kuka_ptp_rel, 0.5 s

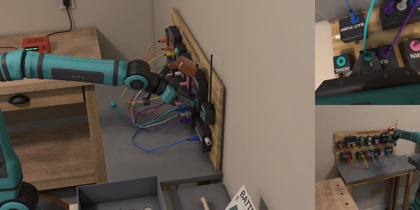R joints -2 -9 107 17 28 -21, 741 60 210, 80 18 -58, -21 98 0, 22. Camera 698 -1391 1088, -4 85 -52, 100 3 -3

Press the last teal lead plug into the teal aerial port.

PTP_REL {A1 -0.07, A2 -6.03, A3 2.52, A4 7.24, A5 5.72, A6 -9.36}
GRIP(31.0)
